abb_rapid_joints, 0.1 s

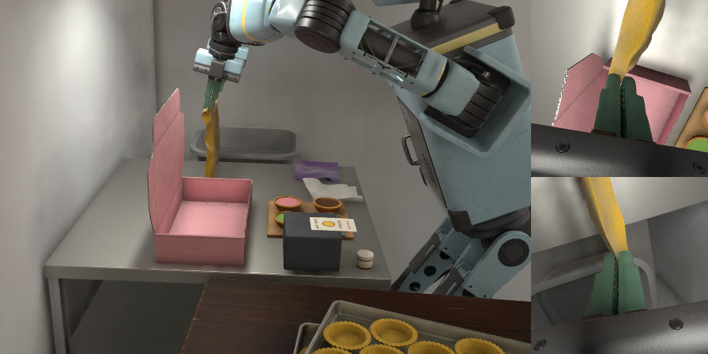R joints 129 34 -93 85 91 -88 -38, 601 -193 233, 25 1 -97, 97 -1 25, 2. L joints 141 7 -114 69 112 -74 -34, 605 23 235, 24 -2 -97, -97 2 -24, 2. Torso joints 433. Base. Camera 458 1451 580, 0 -94 -35, -100 -1 3
T_ROB_R: MoveAbsJ [128.6,34.3,-92.5,85.5,90.9,-87.6,-38.0], vmax, fine, tool0;
T_ROB_R: g_MoveTo 2.0;
T_ROB_L: MoveAbsJ [141.3,6.5,-114.3,69.4,112.3,-73.5,-34.2], vmax, fine, tool0;
T_ROB_L: g_MoveTo 1.9;
Set_torso [433.2];
Set_base [0.0,0.0,0.0];

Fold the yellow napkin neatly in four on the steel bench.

T_ROB_R: g_MoveTo 0.0;
T_ROB_L: g_MoveTo 0.0;
